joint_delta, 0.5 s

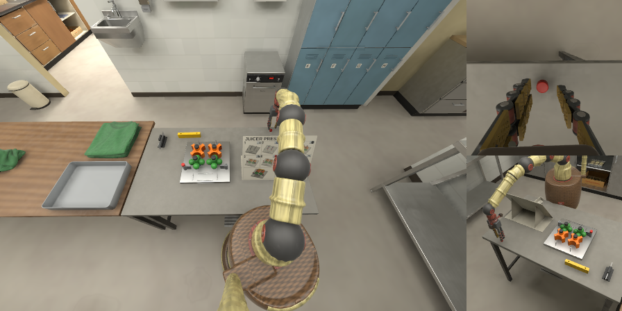R joints 32 64 14 40 0 62 -13, 722 -437 854, -1 1 -100, -33 -95 0, 40. Torso joints 260. Base. Camera 47 159 1739, 51 -20 -84, -37 -93 0

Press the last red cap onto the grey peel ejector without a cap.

R498497502503500497502500 B500500500
